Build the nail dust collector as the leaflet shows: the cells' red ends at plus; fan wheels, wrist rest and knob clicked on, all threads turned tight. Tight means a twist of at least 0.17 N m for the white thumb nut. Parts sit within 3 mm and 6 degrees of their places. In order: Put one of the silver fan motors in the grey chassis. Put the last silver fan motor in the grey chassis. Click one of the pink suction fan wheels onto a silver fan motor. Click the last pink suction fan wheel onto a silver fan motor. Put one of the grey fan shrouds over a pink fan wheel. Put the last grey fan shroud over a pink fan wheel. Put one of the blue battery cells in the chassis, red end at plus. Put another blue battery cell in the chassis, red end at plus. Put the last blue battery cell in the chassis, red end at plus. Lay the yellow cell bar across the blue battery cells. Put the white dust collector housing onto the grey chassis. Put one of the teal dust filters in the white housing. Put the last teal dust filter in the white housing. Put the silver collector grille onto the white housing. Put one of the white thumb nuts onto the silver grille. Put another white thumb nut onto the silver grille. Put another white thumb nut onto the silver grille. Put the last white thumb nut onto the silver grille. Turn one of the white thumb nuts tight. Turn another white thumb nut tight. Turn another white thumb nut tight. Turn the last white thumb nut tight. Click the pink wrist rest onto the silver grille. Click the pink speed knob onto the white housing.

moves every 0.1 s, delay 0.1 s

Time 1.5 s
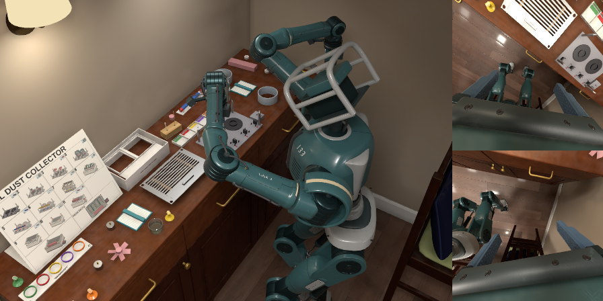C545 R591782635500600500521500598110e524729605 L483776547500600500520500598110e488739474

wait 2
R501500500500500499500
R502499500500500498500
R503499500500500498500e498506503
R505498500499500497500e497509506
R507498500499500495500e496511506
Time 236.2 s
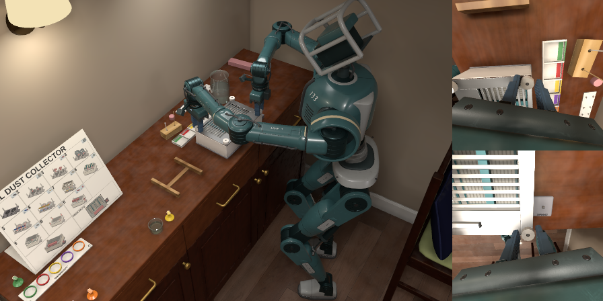C545 R525826632501600501529499596031e551770703 L459825609500600501432499573031e503772546

R500500500500448500500 L500500501501445500500
R500500500500448500500e500496501 L500500500501446500500
R500500500500452500469 L500500499500450500469
R500500500500471500500 L500500500500469500500
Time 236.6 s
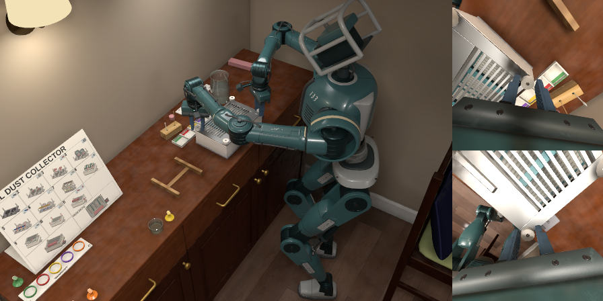C545 R525826632501600501453500588031e551770703 L459825609499600501400499500031e503773546

R500500500500495500500 L500500500500494500500
R500500500500522500500 L500500500500523500500e499497501
R500500500500542500500 L500501500500545500500
R500500500500551500500 L500501500500554500500
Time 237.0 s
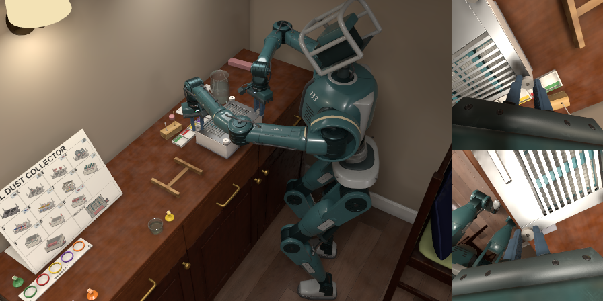C545 R525826632501600501443500582022e551770703 L459825609499600500401500488023e503773546

R500500500500553500500 L500501500500555500500
R500500500500553500500 L500501500500555500500e499497501
R500500500500553500500e500498501 L500501500499555500500
R500500500500553500500 L500501500499555500500
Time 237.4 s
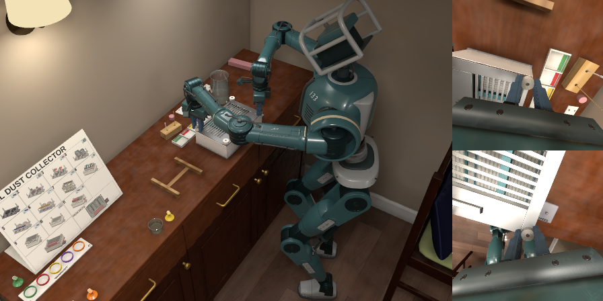C545 R524826632501600501518499598022e551770703 L459825609500600501423499564023e502772546

R500500499500553500500 L500500500500555500500
R500500499500553500500 L500500500500555500500
R500500499500553500500 L500500500499555500500e501497501
R500500499499553500500 L500500500499556501500
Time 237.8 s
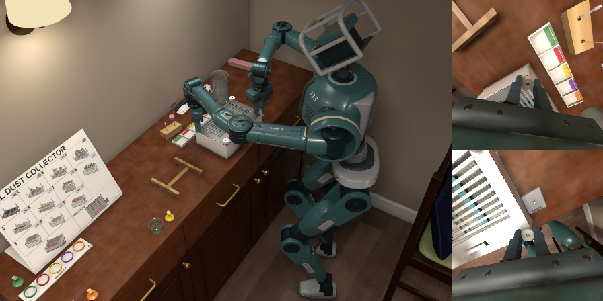C545 R525826632501600502583498556022e551770703 L459825609500600501495499600023e502772546

R500500499499553500500 L500500500500556501500
R500500499500553500500e500499501 L500500500500555500500
R499500499500552500500 L500500500499555500500
R499500499500552500500 L500500500499555500500e501496501
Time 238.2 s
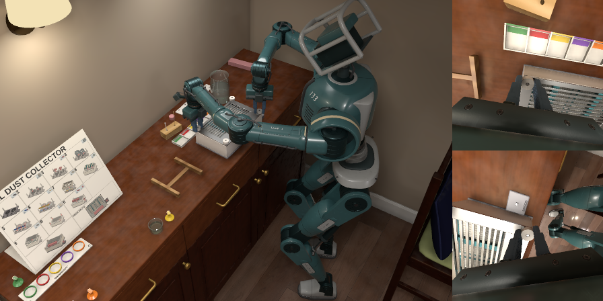C545 R525826632501600501598499480022e551770703 L459825609500600501571499571023e502772546

R499500499500553500500 L500500500500555500500
R499500499500554500500 L500500500500555501500
R499500499500553500500 L500500499500555501500
R499500499500553501500e500497501 L500500500499555500500
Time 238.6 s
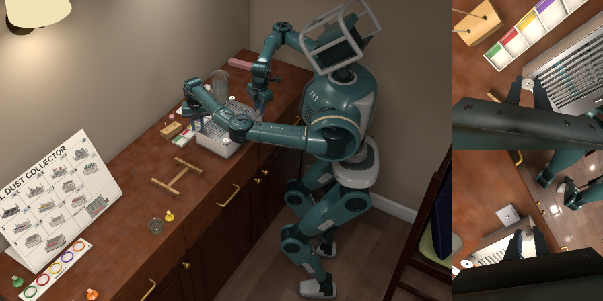C545 R525826632501600501555500416022e551771703 L459825609500600501600500496023e503771547

R499500499500553501500 L500500500499555500500e501496500
R499500500500553500500 L500500500500556500500
R499500500500550500500 L499500500500552500500
R499500500500532500500 L499500500500533500500
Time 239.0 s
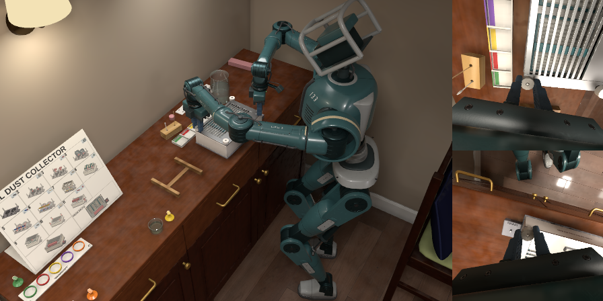C545 R525826632501600501480501402022e551770703 L459825609500600500565500424023e503771547

R499500500500513500500 L499500500500513501500
hold
hold
R499500500500501500512 L500500500500501500511
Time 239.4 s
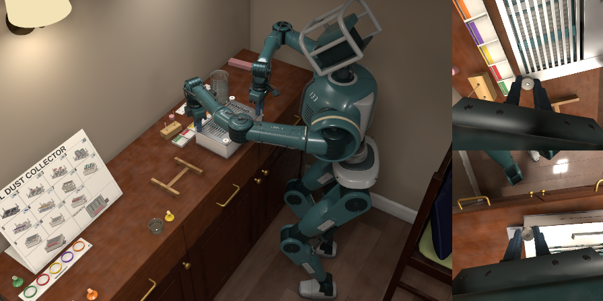C545 R525826632501600501454501411022e551771703 L459825609500600500541500409023e503771547

hold
hold
L500500500
hold
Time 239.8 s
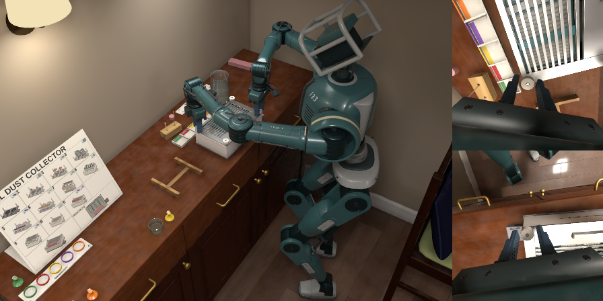C545 R525826632501600501453501412034e551771703 L459825609500600500540500408034e503771547

hold
R500495500 L500495500
R500488500 L500488499500499500500
R498480501500496500500 L502480498500495500500
R495476504500490500500 L505476496500489500500
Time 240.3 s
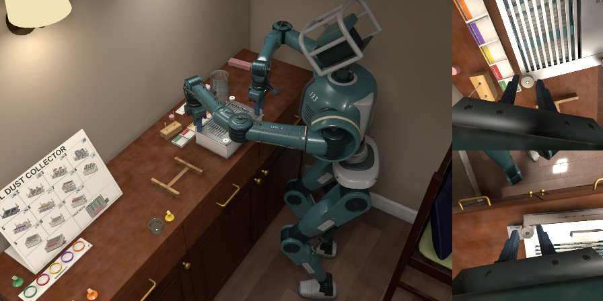C545 R525823632501600501453501412034e551769703 L459823609500600500540500409034e502770546

R490480507500479500500 L510481492500478500500
R486488511500469500500 L514488490500467500500e497492478
R484494513500463500500 L517495487500461499500
R482498514500459500500e503498502 L518499486500459499500
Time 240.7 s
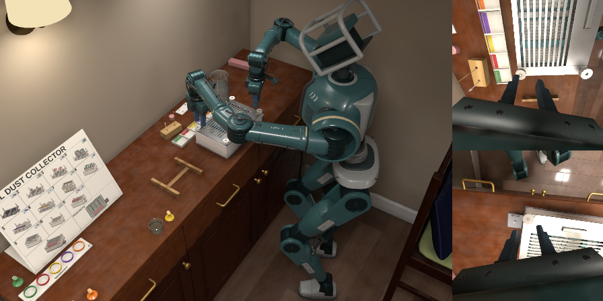C545 R521815635501600501481501402034e552767703 L463815606499600500567501426034e501766540

R481501514500458500500 L519501486500458499500
R481502514500458501500 L519503486500457500500
R482504515500457501500 L519504486500457500500
R481505515500457500500 L518504486501457499500
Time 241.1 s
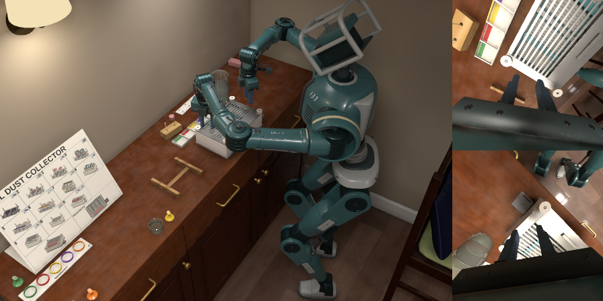C545 R513815641501600501541500409034e553767704 L471815600499600500598501479034e500766530

R481505514500458500500 L518505487501457499500
R481504513500458501500 L518506486500457499500e501502482
R482505514500457501500 L519505486500457499500e501501482
R482505514500458500500 L518504486500458499500e501502482
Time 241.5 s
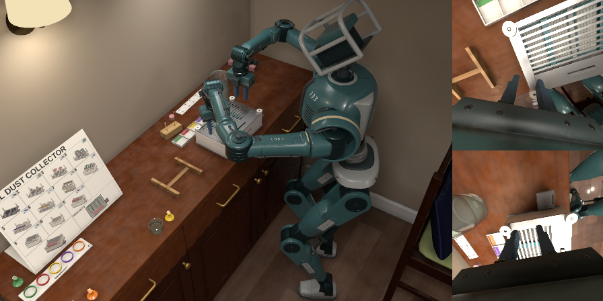C545 R504817647502600501587499451034e553769704 L479817593499600501591500542034e500768521

R483505513500461500500 L517505487500461499500e502503485
R485504511500466500500 L515504489500466500500e502502487
R489502508500476501500 L511502492500475500500
R494501505500485501500 L506501495500485499500
